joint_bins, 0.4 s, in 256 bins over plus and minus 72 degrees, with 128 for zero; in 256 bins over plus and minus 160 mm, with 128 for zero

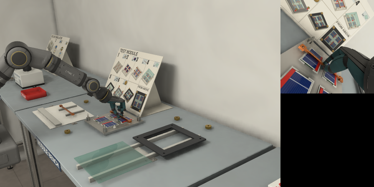R joints 21 41 14 89 -14 7 3, 636 -82 27, 12 0 -99, 99 -8 11, 0, tips 13 31 105, 14 46 106, 5 38 55. Torso joints 525. Base. Camera -4 -1323 565, 50 81 -30, 84 -54 -8

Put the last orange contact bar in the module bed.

128 128 128 128 128 128 128 32 128 123 128 127 135 128 128 128 131 128 128 128 128
